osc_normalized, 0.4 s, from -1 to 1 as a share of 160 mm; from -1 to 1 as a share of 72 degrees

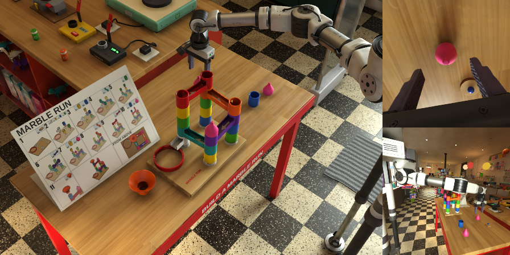R 869 -154 89, 0 0 -100, 97 -23 0, 68. Base. Camera 317 968 1145, 31 -59 -74, -89 -46 0

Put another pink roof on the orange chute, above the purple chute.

[-0.002, 0.000, -0.022, 0.000, 0.000, 0.000, -0.23, 0.000, 0.000, 0.000]
